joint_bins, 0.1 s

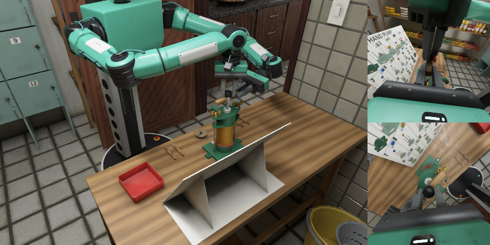R joints 89 10 -78 70 -95 101 111, 674 0 283, -1 0 -100, -78 -62 0, 29. L joints 71 31 -73 69 -34 66 -84, 683 46 260, -19 -95 -26, -98 19 0, 17. Torso joints 630. Base. Camera 1154 -720 768, -57 57 -59, 72 69 -3

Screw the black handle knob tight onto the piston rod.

127 129 129 129 127 127 174 46 128 128 128 128 128 128 128 21 128 128 128 128
